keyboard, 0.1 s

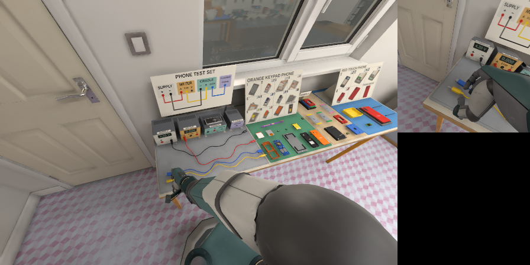R -126 657 202, -39 92 -10, -24 0 97, 13, tips 17 27 106, 18 66 108, 7 44 74. Base. Head 46 52. Camera 696, 0 79 61, 100 0 0

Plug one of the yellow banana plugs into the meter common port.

> a1
